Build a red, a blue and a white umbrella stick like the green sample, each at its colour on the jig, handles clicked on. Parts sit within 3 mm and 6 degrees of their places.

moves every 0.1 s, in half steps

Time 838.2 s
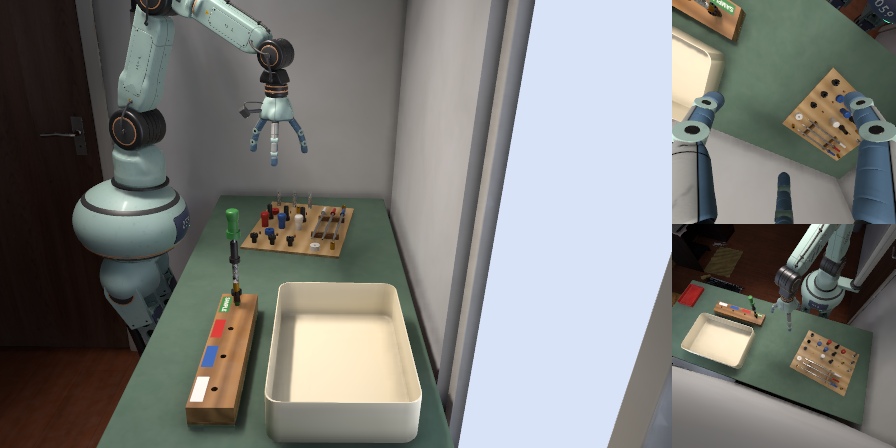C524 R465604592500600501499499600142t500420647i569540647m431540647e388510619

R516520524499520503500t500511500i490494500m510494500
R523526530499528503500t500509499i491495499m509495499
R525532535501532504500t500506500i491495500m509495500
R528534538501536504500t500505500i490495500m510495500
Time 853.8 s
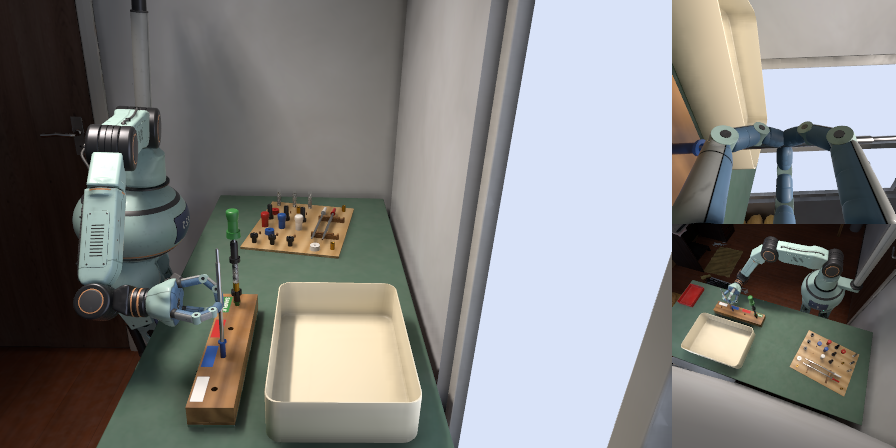C524 R449650478600498503500415447002t500493632i505502632m488508632e378588535

R500512500
R500510500
R500510500
R500512500
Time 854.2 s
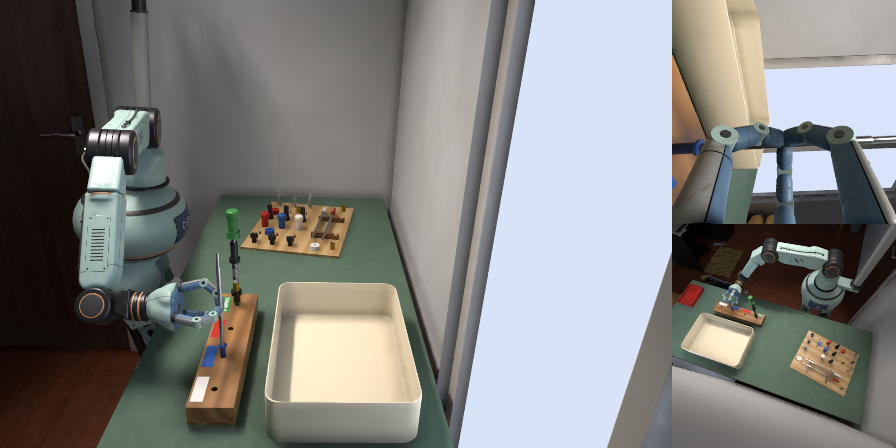C524 R449652478600498503500415447002t500493632i505502632m488508632e378590535

R500512500
R500512500
R500510500
R500510500
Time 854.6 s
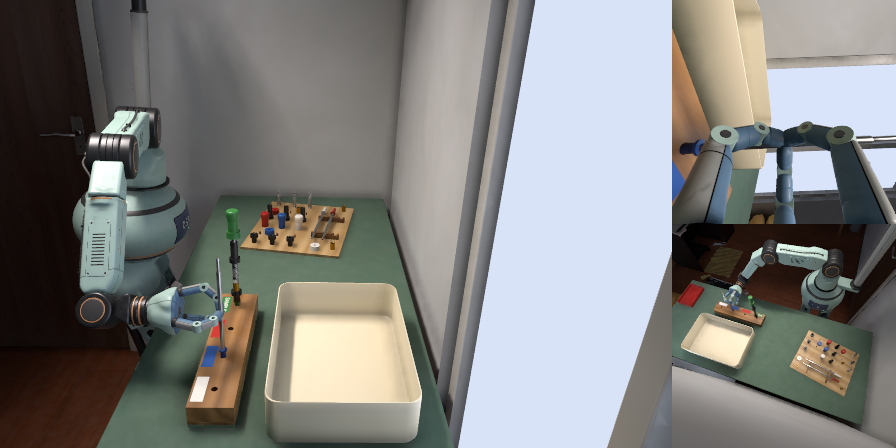C524 R449655478600498503500415447002t500493632i505502632m488508632e378593534

R500510500
R500512500
R500512500
R501512502
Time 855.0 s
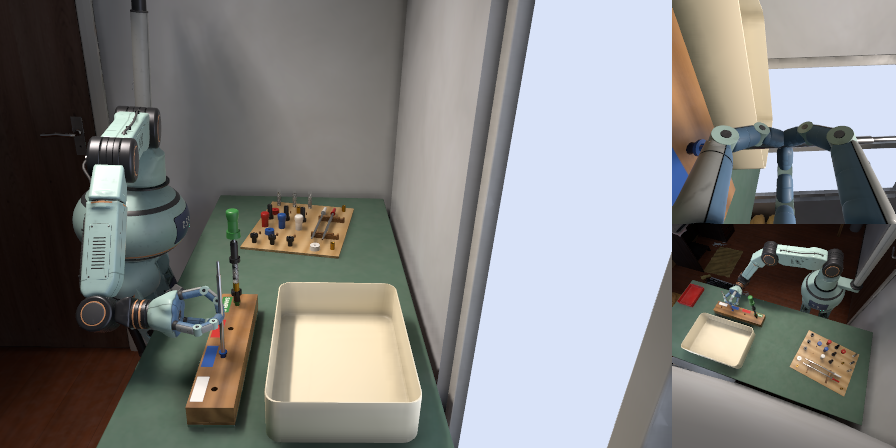C524 R449657478600497503499415447002t500494632i505503632m488509632e378595534

R501512502
R499498498
R499498498
hold
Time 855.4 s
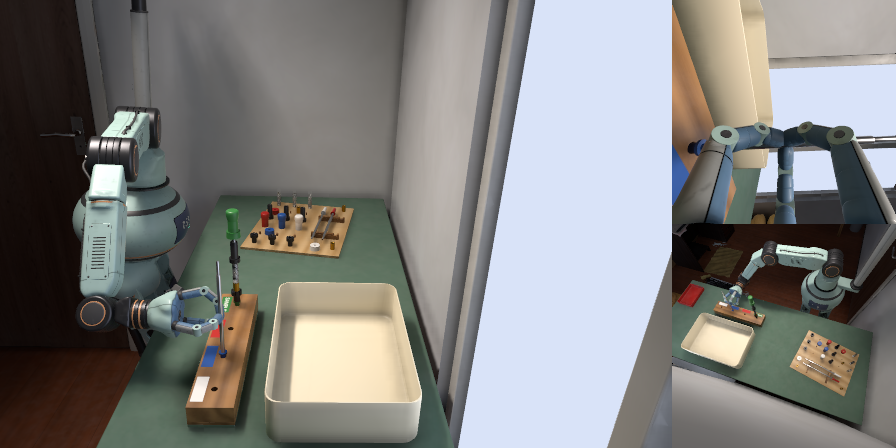C524 R449657478600498503500415447002t500493632i505502632m488509632e378594534

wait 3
Rt500509492i486493487m515489488
Rt500499497i497499494m506495494
Rt500487500i510507499m495501499
Rt500483503i515510501m491503501
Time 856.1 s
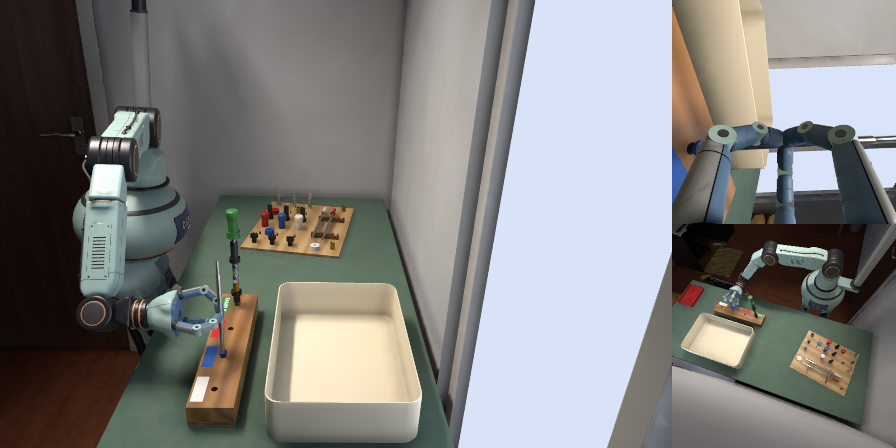C524 R449657478600498503500415447006t500490630i507502631m488509631e378594534

Rt500483504i515511502m490504502
Rt500492501i510506502m493503502
Rt500498499i504502501m497501501
hold
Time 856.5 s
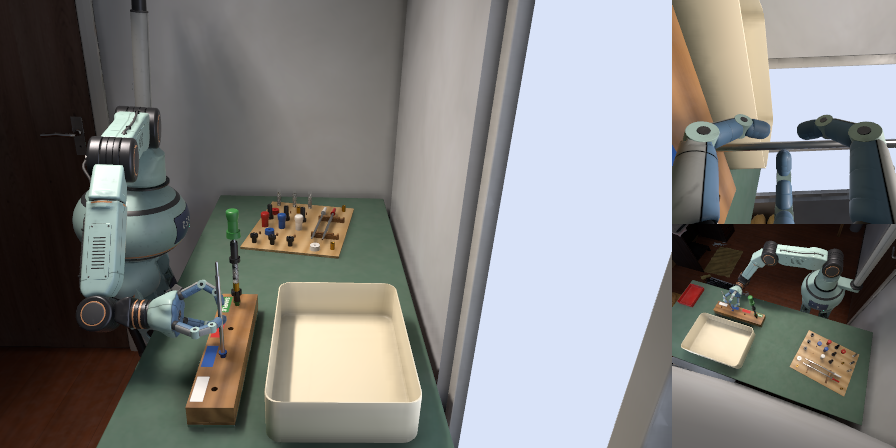C524 R449657478600498503500415447033t500475633i521512633m479512633e378594534

hold
Ri499500500m501500500
R492498501
R475494502
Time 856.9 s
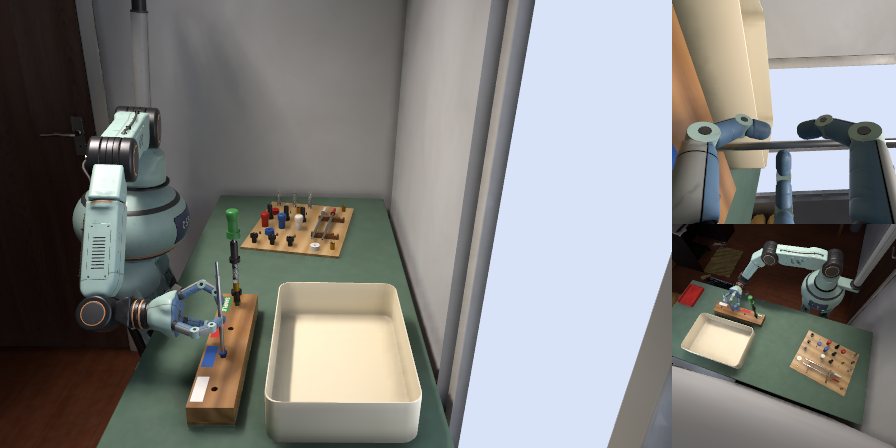C524 R448657478600498503500415447033t500475633i521512633m479512633e378594534

R454486503501500502500
R437476508501500504500
R441460526504500511500
R463440552509498522500
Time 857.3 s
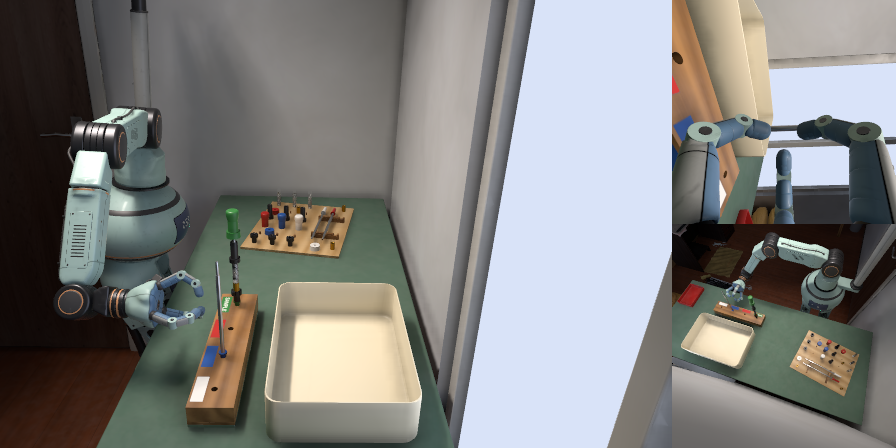C524 R436652480600502502503416446032t500476633i521512633m479512633e371583534

R481426570512498530500
R490424577515498533500
R494422580516498534500
R494422580513498533500
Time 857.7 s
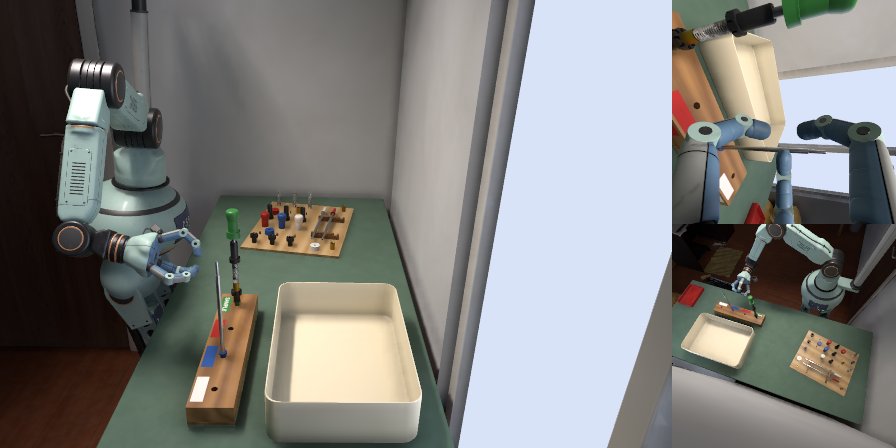C524 R433636496597525503521425437032t500476633i521512633m479512633e371551546

R497424579513498533500
R502428581516500534500
R507432586516502534500
R513436590516504534500
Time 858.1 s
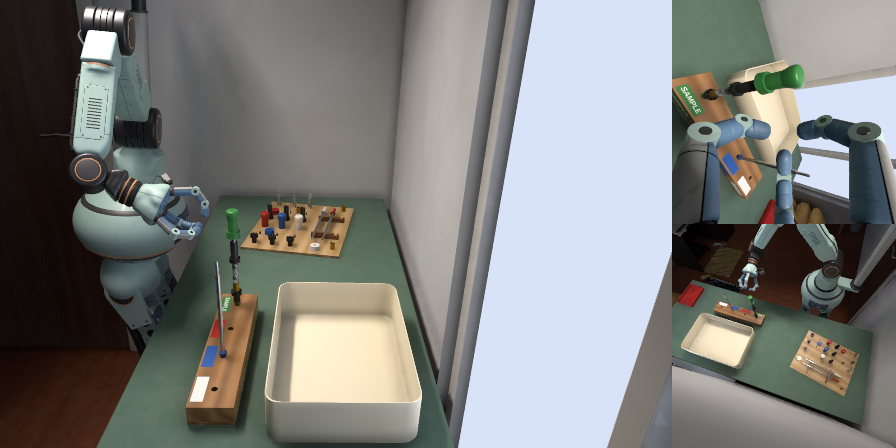C524 R432621515588547505537440429032t500476633i521512633m479512633e373526569

R520442591517506532500
R525448594519508531500
R531458593519510531500
R536464593519512531500
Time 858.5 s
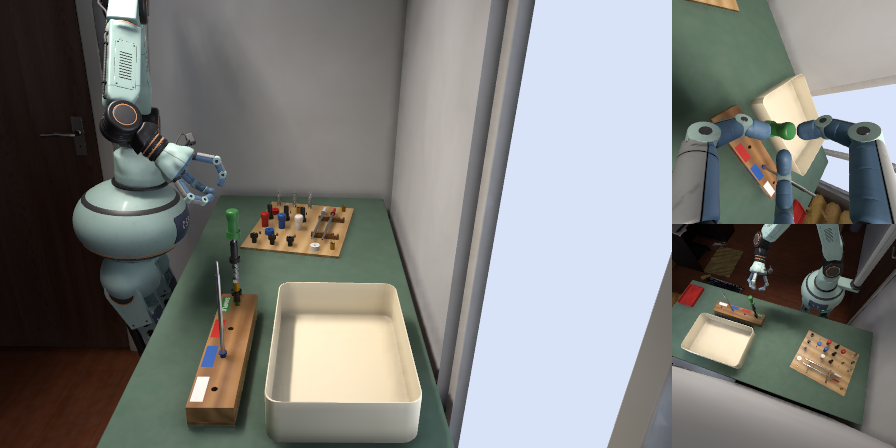C524 R437610535575566507543460420032t500476633i521512633m479512633e375512595

R541470596519514527500
R545478596519514525500
R548486593519516525500
R551492594519518525500
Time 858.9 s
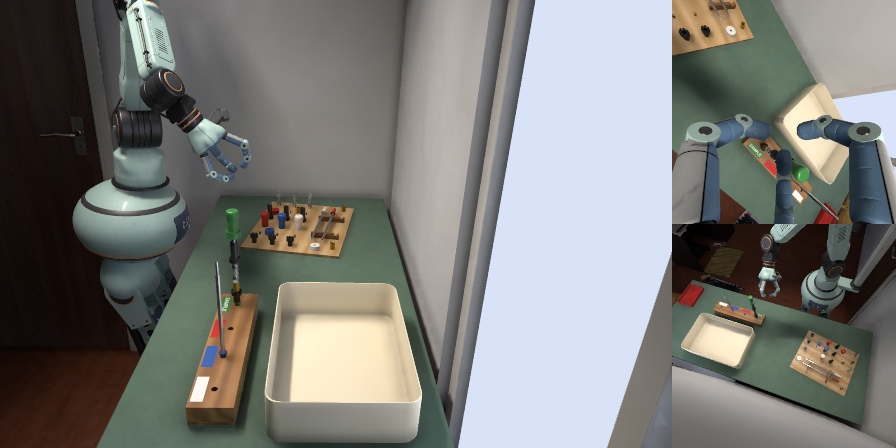C524 R446606557561579509539480410032t500476633i521512633m479512633e374507614

R550498592518518523500
R549506595516520524500
R549514595516522524500
R550522592514524524500
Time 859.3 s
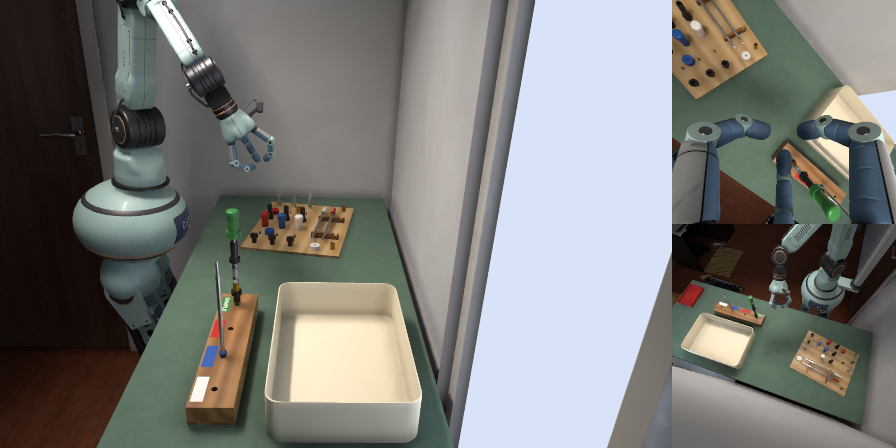C524 R457607578547588511527497404032t500476633i521512633m479512633e373506621

R549532588513524523500
R547538585513526523500
R545546585512526523500
R544552583509526522500
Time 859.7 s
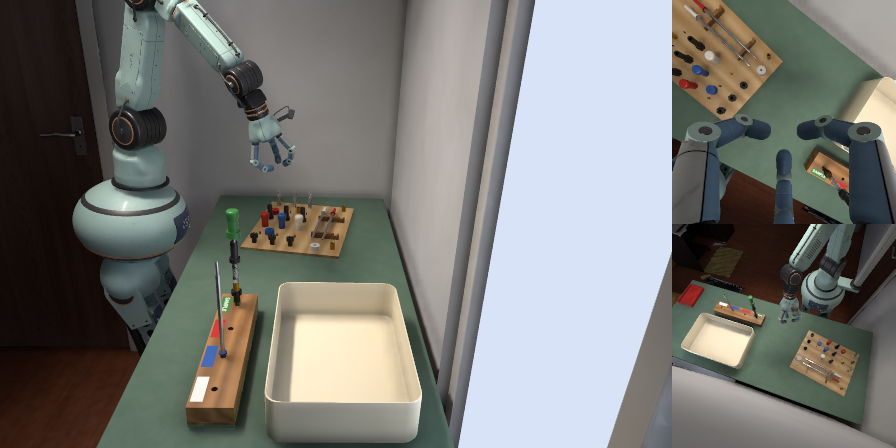C524 R465615595533594511510508401032t500476633i521512633m479512633e382508620

R543556580506528521500
R545558579506528521500
R543560580506528521500
R542558578504528520500
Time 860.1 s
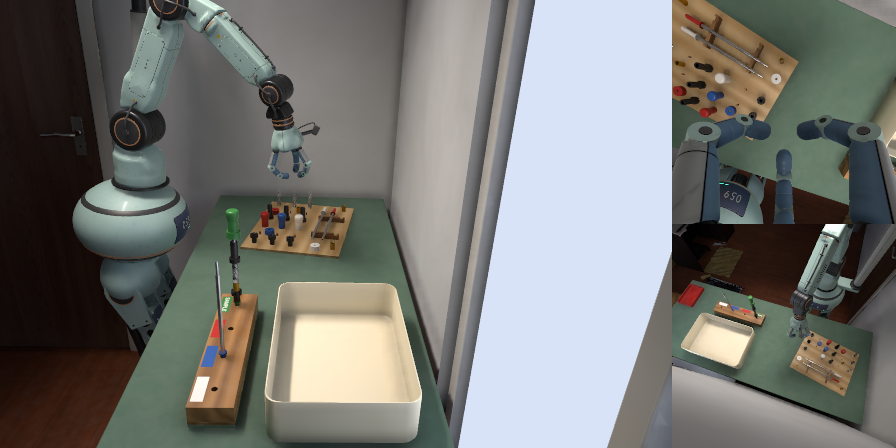C524 R476629615517598509485512402032t500476633i521512633m479512633e398513621

R542560578504528520500
R542560578502528521500
R542560578501526519500
R542560578499526520500
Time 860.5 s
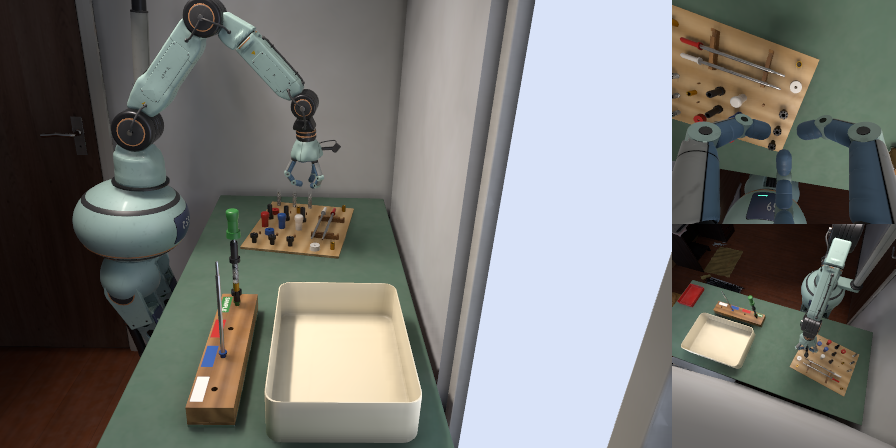C524 R485642632502600508464508407032t500476633i521512633m479512633e416524626

R541564576499524520500
R541566576499522518500
R539566575496520517500
R539568575496518517500
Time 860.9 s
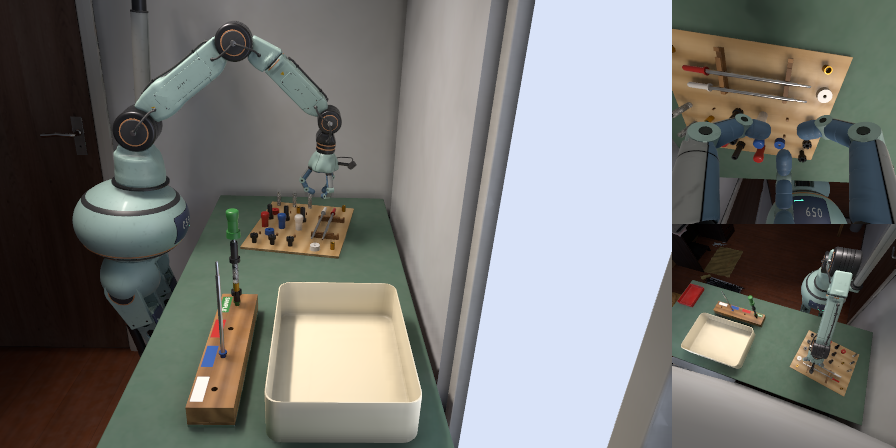C524 R492655647490599507449501414032t500476633i521512633m479512633e433541635

R537566571496516517500
R532560563495512515500
R525550550497510510500
R519538536498506505500
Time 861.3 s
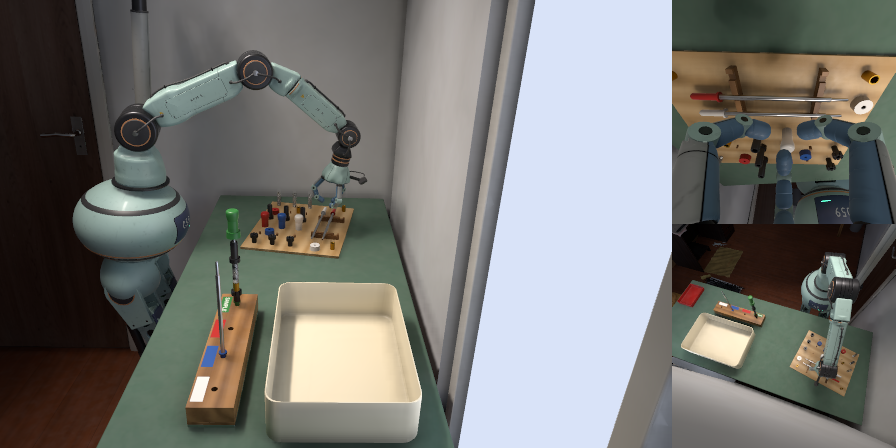C524 R500670663477597504440489421032t500476633i521512633m479512633e444560644

R511522522499504503500
R504510509
R501502502500500500500
hold
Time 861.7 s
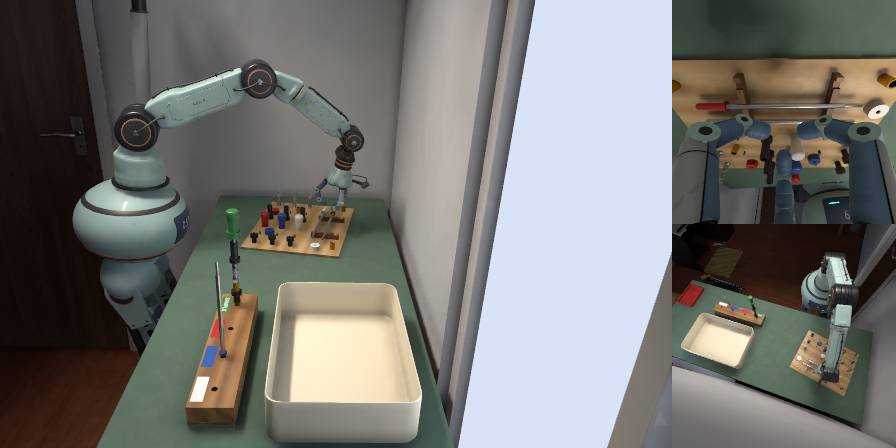C524 R501673666476597504439488422032t500476633i521512633m479512633e445565646

hold
R500512500t500502500i498498499m502499499
R500526500t500504498i494496497m506497497
R499540498t500502499i497498498m503498498
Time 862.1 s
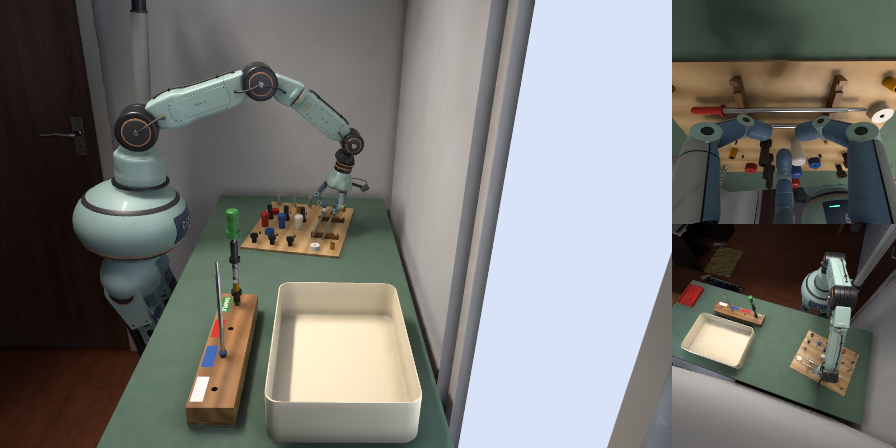C524 R501676666476597504439488422026t500478632i518510632m482510631e446567646

R499550498t500501500i501501500m499500500
R500552500t500499501m497501502
R500548500
R500540500m499501501
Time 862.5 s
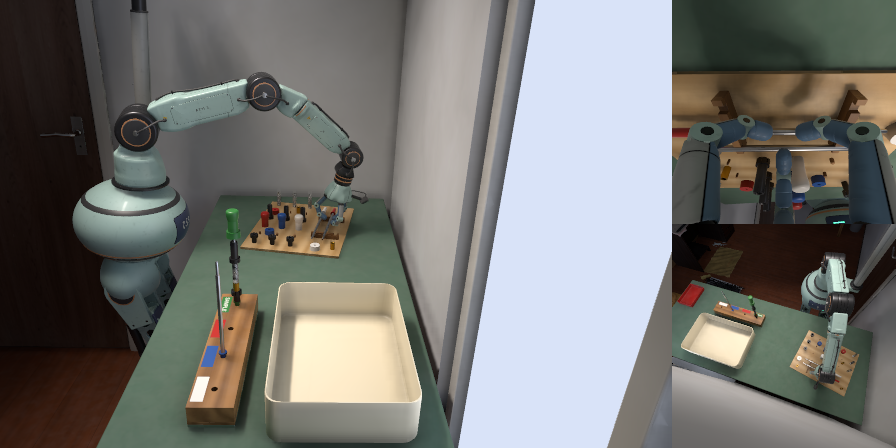C524 R501687666475597504439487422029t500478632i519511632m481511633e448574646

R500530500
R500518500
hold
hold
hold
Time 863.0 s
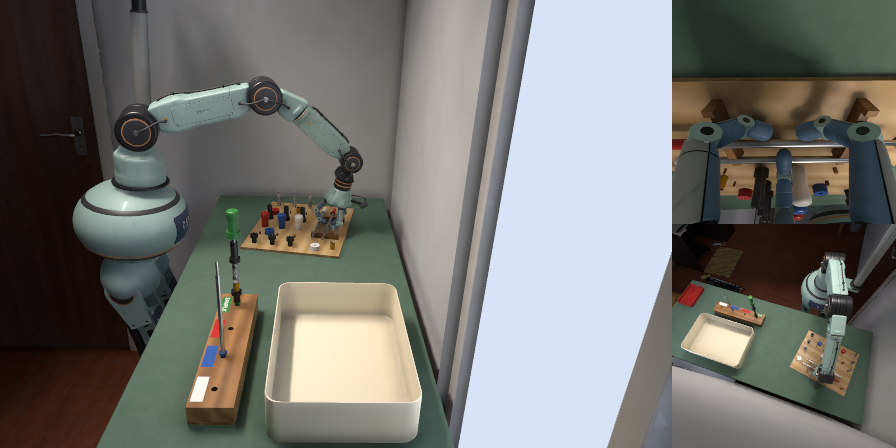C524 R501691666476597504439488422029t500478633i520511632m481511633e449577646

Rt500505500i496498501m504497500
hold
Rt500505500i496497500m504497500
Rt500504500i495497500m505498500
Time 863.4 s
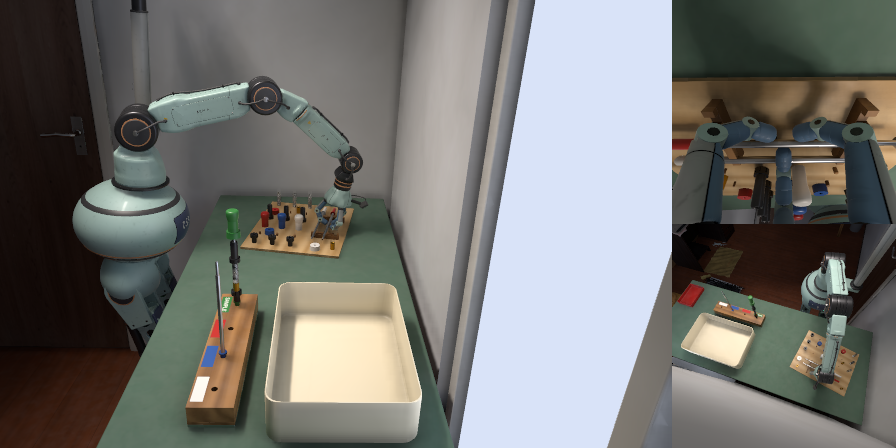C524 R501691666476597504439488422021t500482632i516510633m484509633e449577646

Rt500503500i495497500m505498500
Rt500503500m505498500
Rt500504500i495497500m500500499
Rt500504500i495497499
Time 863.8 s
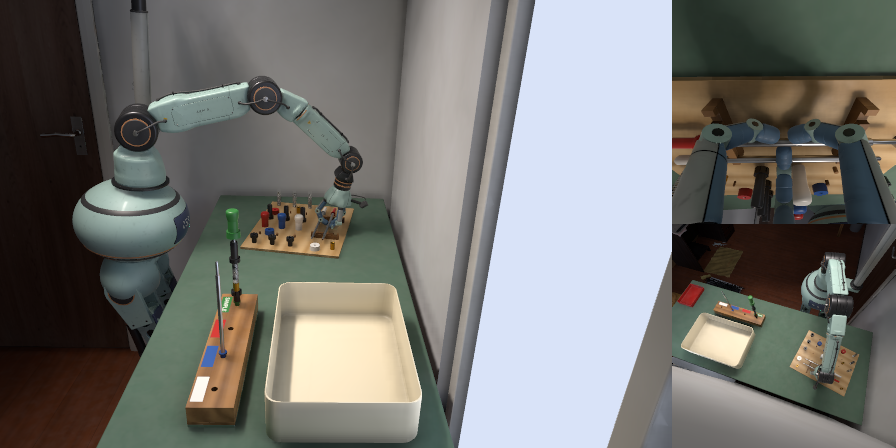C524 R501690666476597504439488422012t500487633i511506633m487508633e449577646

Rt500504500i495497499m499500499
Rt500505500i495497500
Rt500505500i495498500
Rt500505500i496498500
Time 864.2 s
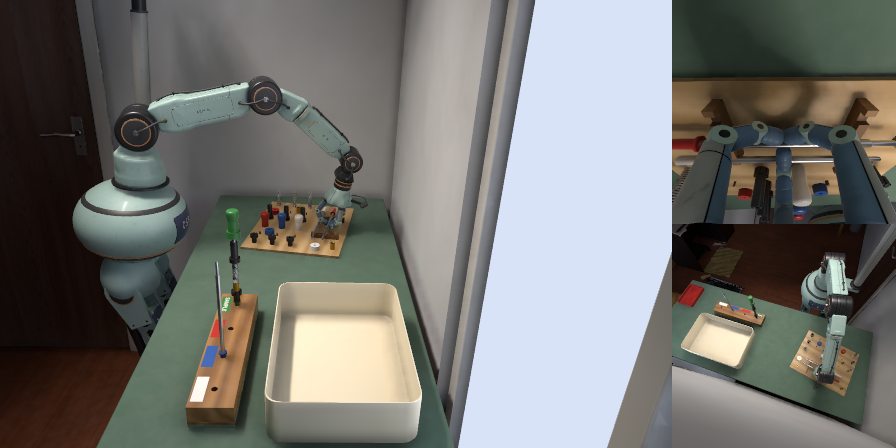C524 R501690666476597504439488422006t500492633i507504634m485508633e449577646

Rt500501499i498499498m502500499
Rt500505496i492496493m508496495
Rt500509492i486492487m514492490
Rt500513489i483490483m518490485
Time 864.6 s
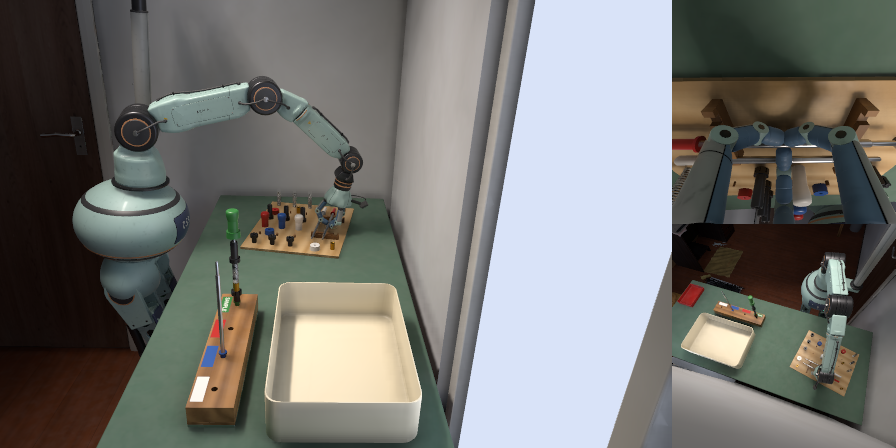C524 R501691666476597504439488422003t500493632i505503632m487507632e449577646

Rt500512490m517490487
Rt500512491i483491485
Rt500510492i485492487m515492489
Rt500508494i488493490m512493492
hold
R500490500
R499474498500498500500
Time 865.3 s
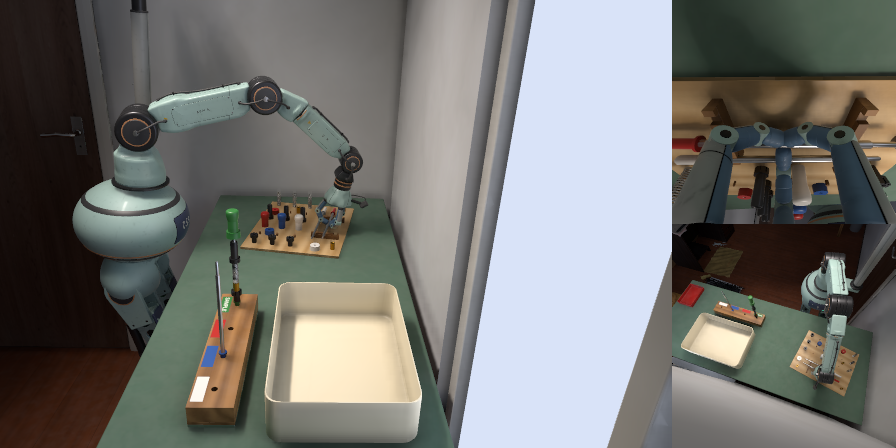C524 R501690666476597504439488422003t500493632i505503632m487507632e449577646

R496454495502496499500
R494434490503494497500
R487418479506490493500
R479410465508482488500t500509494i487493489m513493491
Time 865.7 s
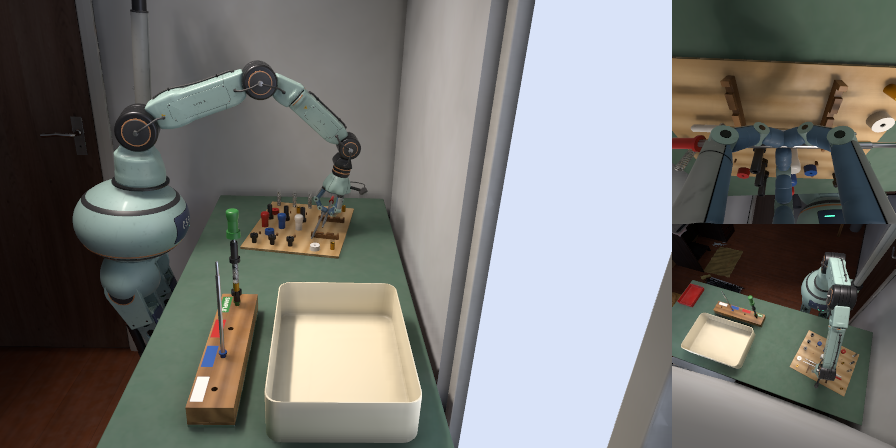C524 R499676663479598505443492418003t500493632i505503632m487507632e445563644

R472410453508478484500
R468412446510474481500t500510493i486492488m515492490
R463422441509472479500t500511492i484491486m516491488
R460428434506472478500t500510493i486492488m515492490
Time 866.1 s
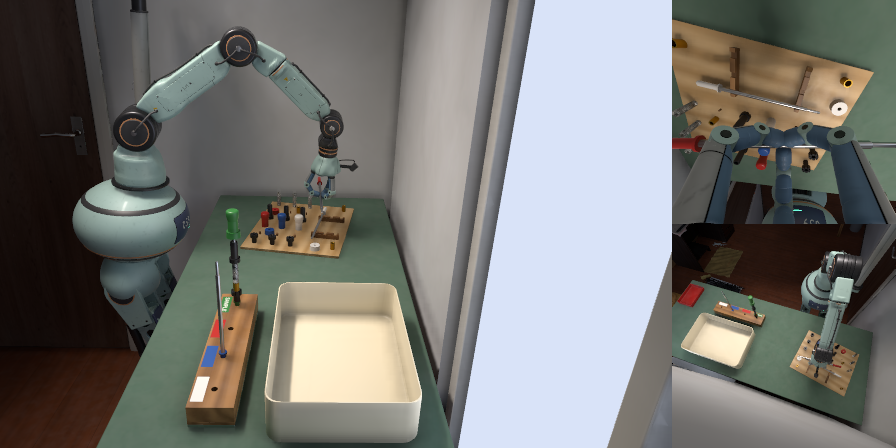C524 R493657652493599509460506409002t500493632i505503632m487507632e432539635

R457434431504474479500t500508494i488493490m512493492
R453436426504474477500
R452440424501474476500
R454442424499474477500
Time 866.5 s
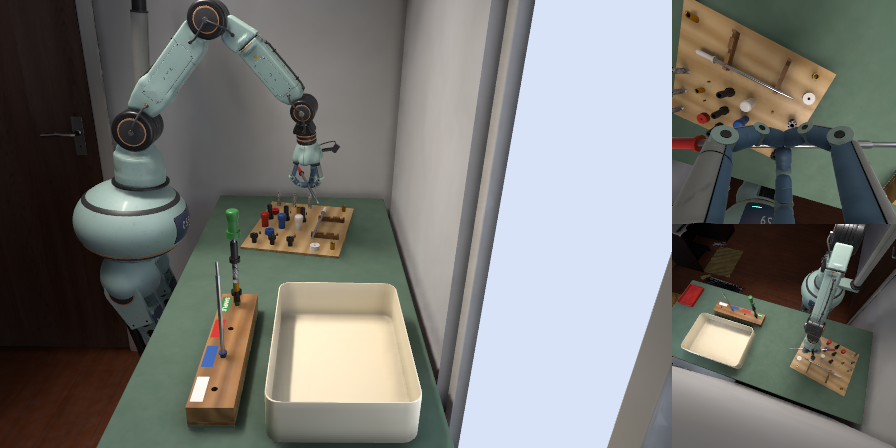C524 R484643636510599513481514403002t500493632i505503632m487507632e414522627

R454442424499474477500
R454442424497474475500
R453442426497474475500i487493489m513493491
R453442426495476476500t500510492i485492487m515492489
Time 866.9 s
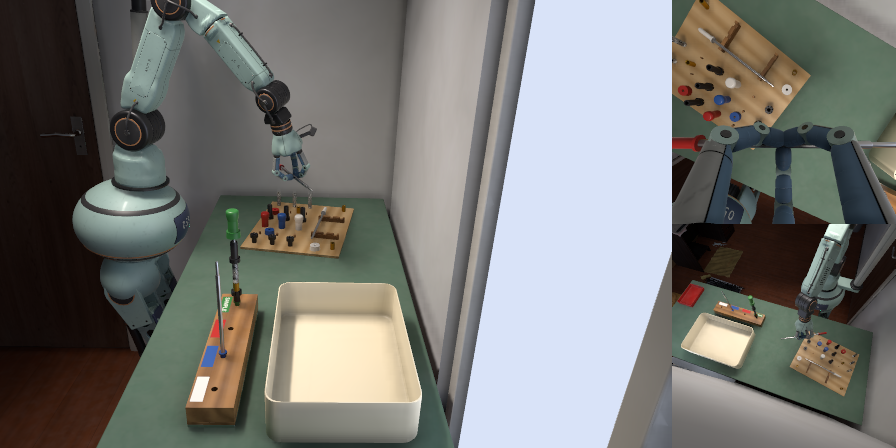C524 R474630619526595515503515401002t500493632i505503632m487507632e394512621

R454444424493476477500t500511491i484491485m516491488
R454446424493476477500t500512491i483491484m517491487
R453450420492476475500
R453454420490476474500
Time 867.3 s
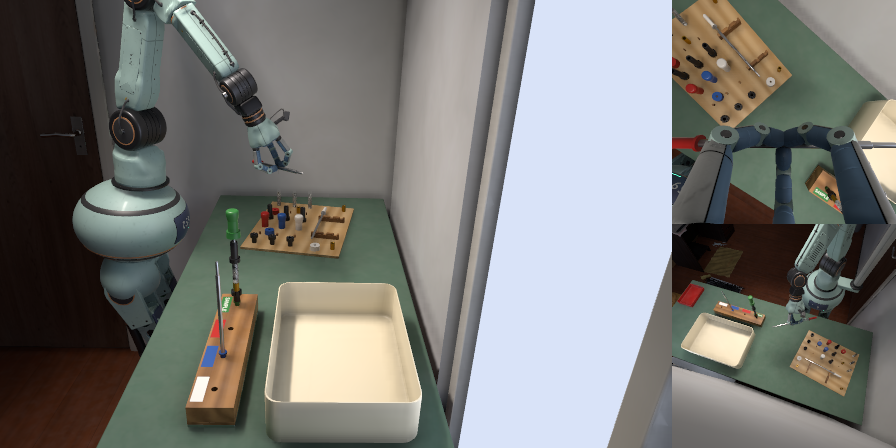C524 R464617601542589517522508403002t500494632i505503632m487507632e377507621

R452460418488478475500
R453464415486480476500
R451470412485480474500
R451476410483482474500
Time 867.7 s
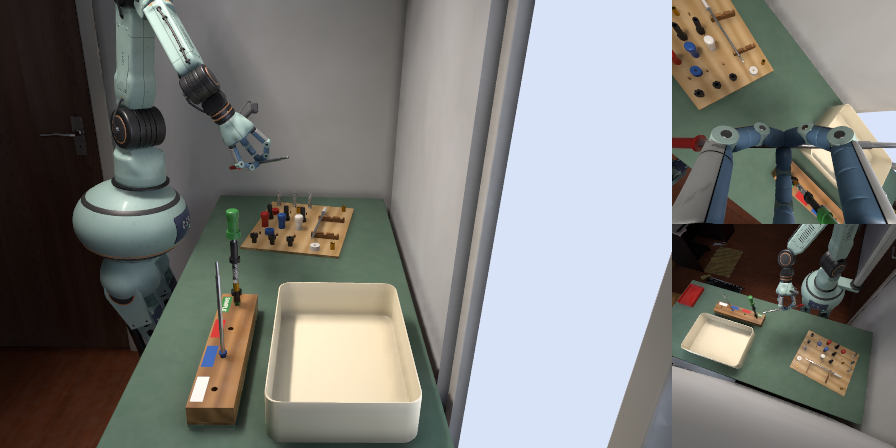C524 R455609585556582516536494407002t500494632i505503632m487507632e370506623

R453484409481484475500
R452488407481484475500
R454494407481486475500
R456500406479488474500
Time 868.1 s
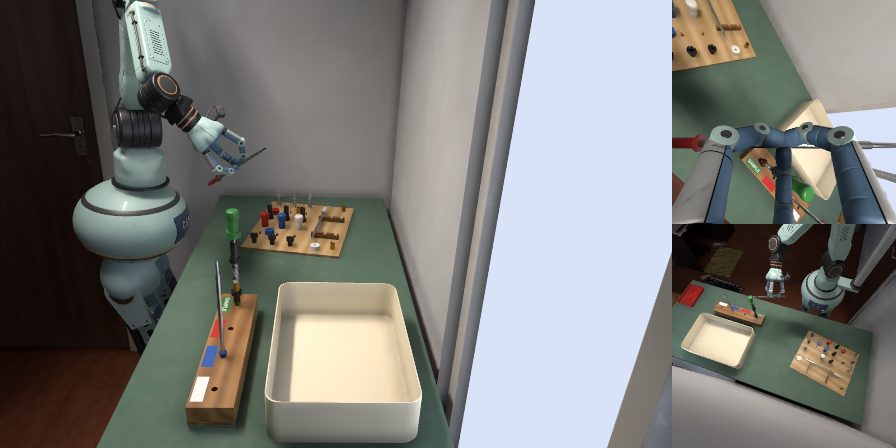C524 R443605562571569513544471415002t500494632i505503632m487507632e372507615

R457506405479490474500
R462512405479490474500
R469522407478492472500
R479530409478494472500
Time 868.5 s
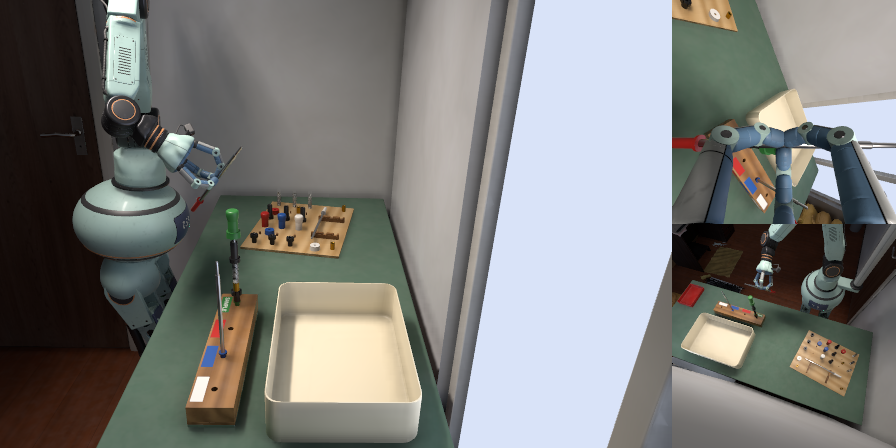C524 R435607541583555509542449425002t500494632i505503632m487507632e373511596

R488538412477494470500
R499546418479494470500
R510556423481496469500
R520564427483498468500
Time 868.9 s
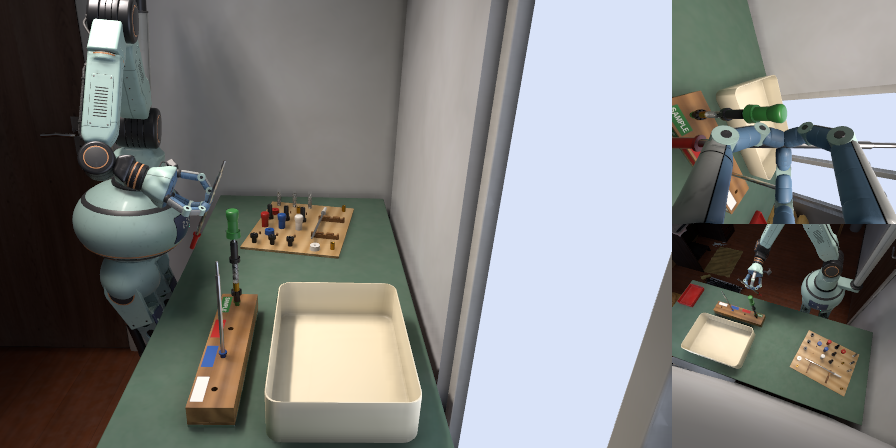C524 R435617522593536506531430436002t500494632i505503632m487507632e373525570

R531572432483500468500
R538578439485500467500
R542576449486500471500
R540572456487500473500
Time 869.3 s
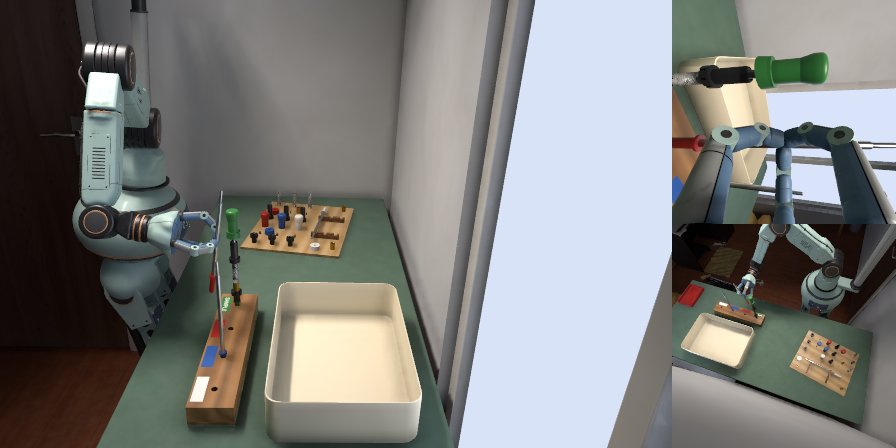C524 R443632508599513505514418445002t500494632i505503632m487507632e377549549

R535560464491502478500
R526542474494502485500
R518526486496502491500
Rt500510492i485491487m515492489
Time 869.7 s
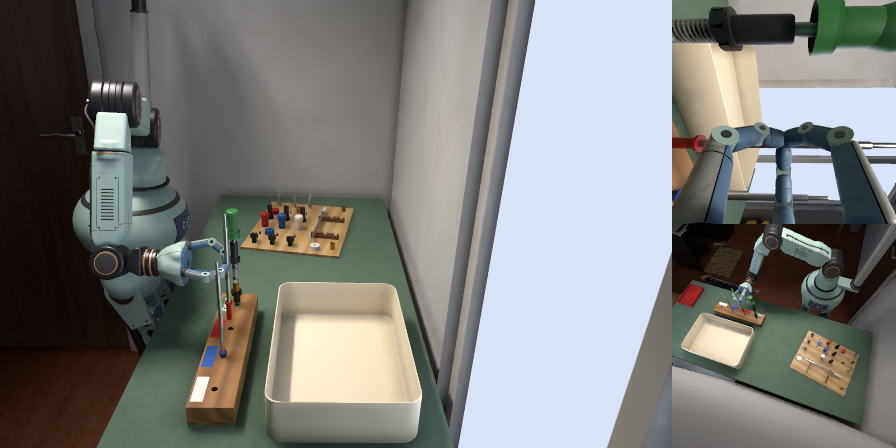C524 R448641502600501504503414450002t500494632i505503632m487507632e381565541

R502502499t500509493i487492488m514493490
Rt500508494i488493490m512493492
hold
R501502502
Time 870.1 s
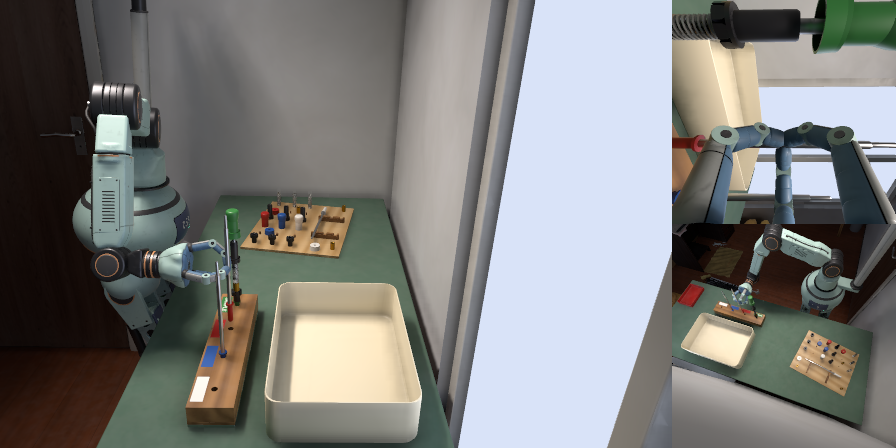C524 R449642501600500503502414450002t500493632i505503632m487507632e381566541

R501506504498500501500
R500510504
R500510504498500501500
R500510504496500501500
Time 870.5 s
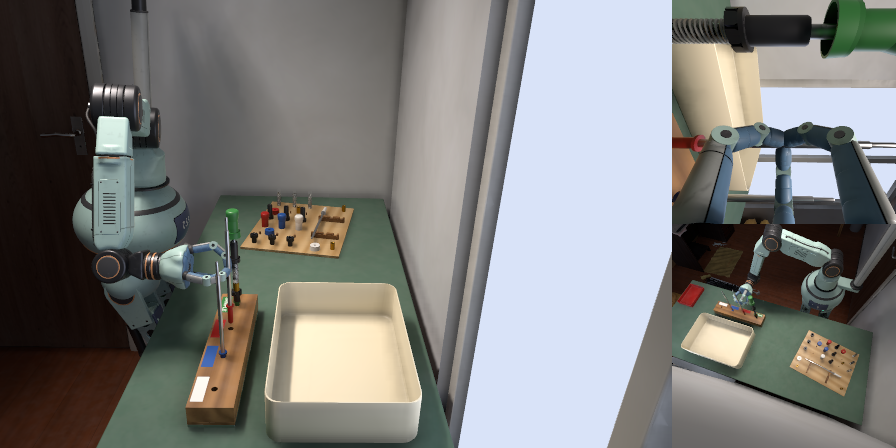C524 R449644502600501503502413451002t500493632i505503632m487507632e381567541

R500510504
R500510504498498501500
R500510504498498501500
R499510503498500501500
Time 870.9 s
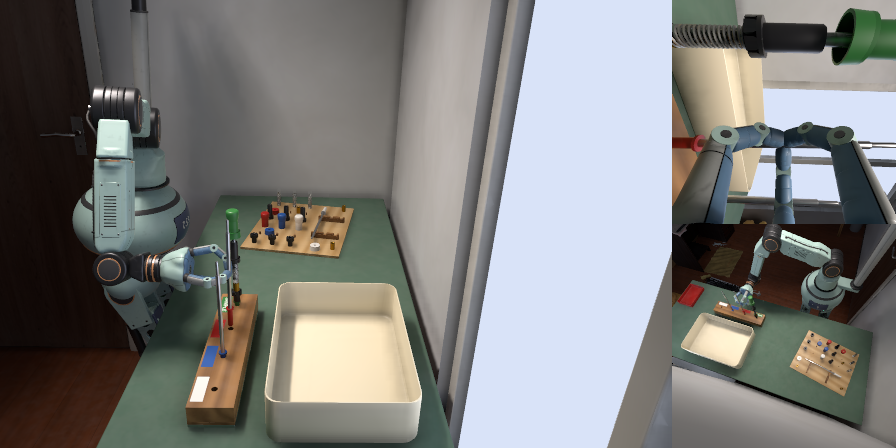C524 R449646503600502504503412453002t500493632i505503632m487507632e381568540

R501510502
R500512500
R500512500
R500510500
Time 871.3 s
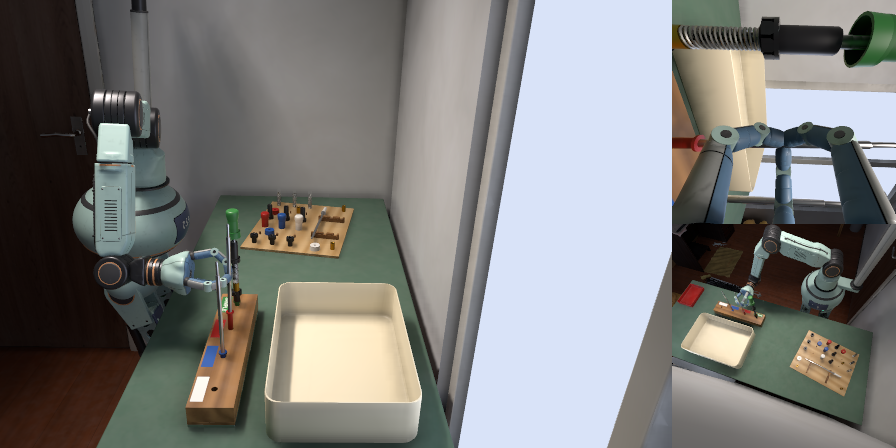C524 R448649503600502504503412453002t500493632i505503632m487507632e382570540

R500510500
R500512500
R500512500
R500512500
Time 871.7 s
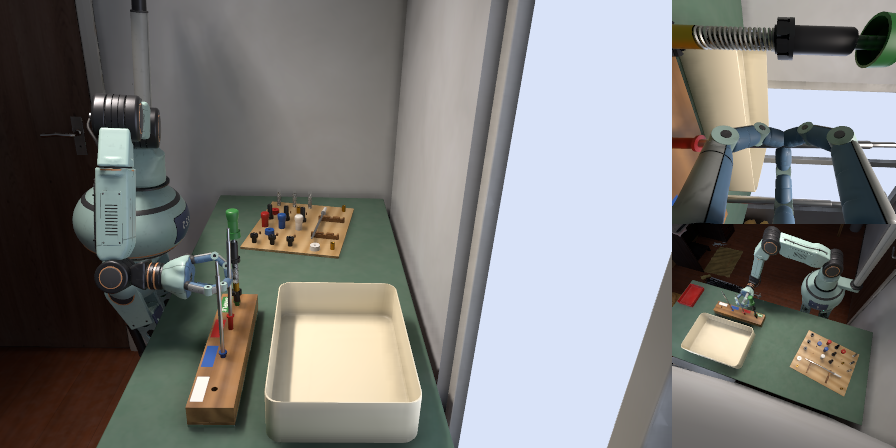C524 R449651503600502504503412453002t500493632i505503632m487507632e382572539

R500510500
R500510500
R500512500
R500512500
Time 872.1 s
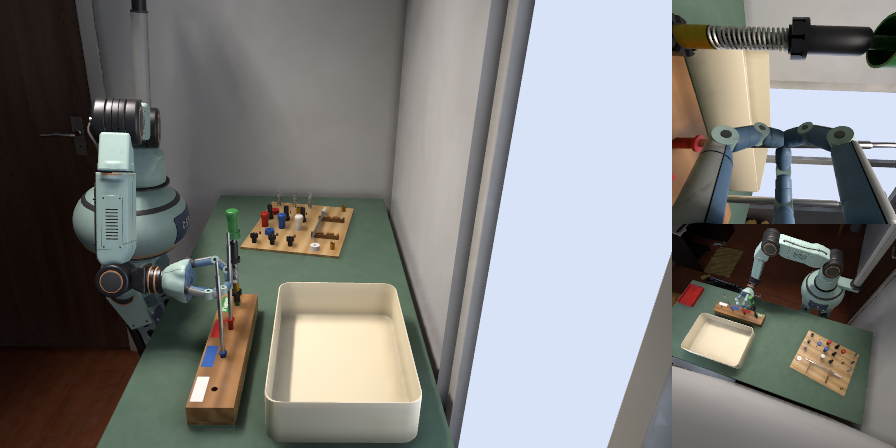C524 R449654503600502504503412453002t500493632i505503632m487507632e382574538

R500512500
R500510500
R500510500
R500512500
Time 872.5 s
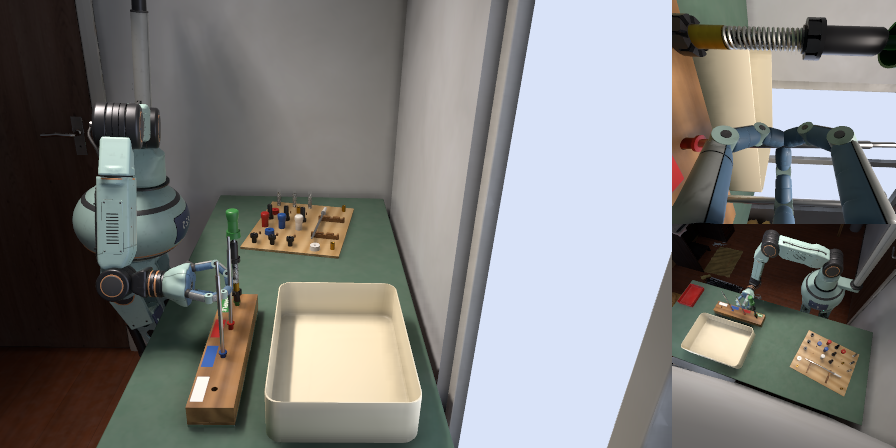C524 R449656503600502504503412453002t500493632i505503632m487507632e382576538

R500512500
R501510502
R501512502t500509493i486492488m514492490
R500500500t500510492i485491486m515490488
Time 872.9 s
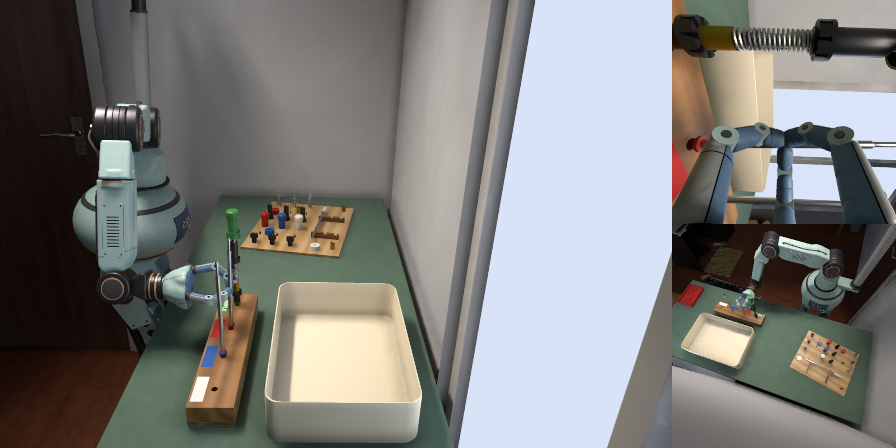C524 R449658503600502504503412453003t500494632i505503632m488509632e382578537

Rt500511491i484491485m515489487
hold
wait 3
Rt500511492m515490488
Rt500504495i491495491m510493492
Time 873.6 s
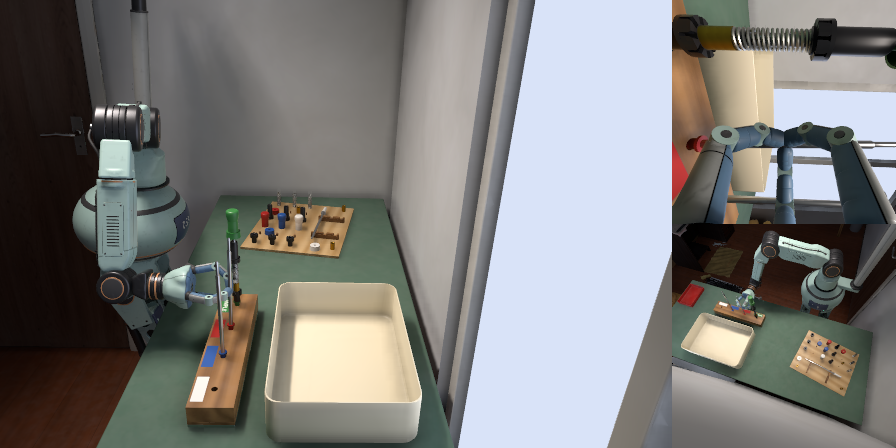C524 R449657503600502504503412453002t500494632i505503632m487509632e382577538

Rt500492501i505503498m500499498
Rt500484501i514509500m493503500
Rt500484503i515510501m491504501
Rt500488501i513508502m491504502
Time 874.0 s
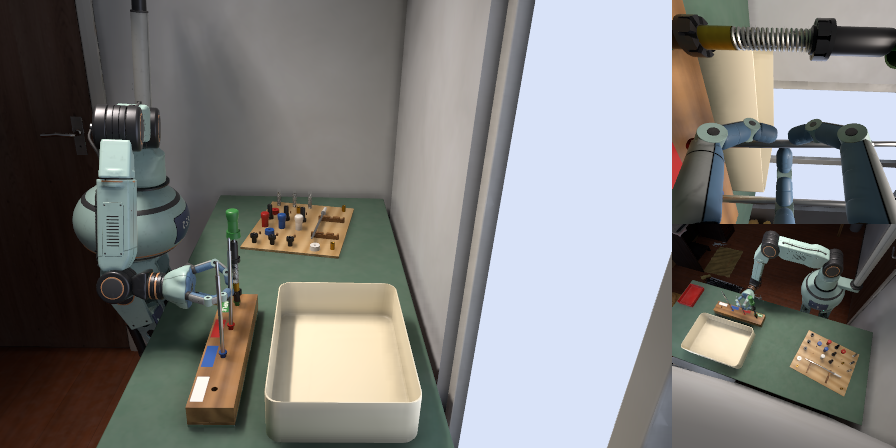C524 R449657503600502504503412453022t500480633i515509632m483510632e382577538

Rt500495500i506503501m496502501
Rt500499499
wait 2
R497500499
R483496500
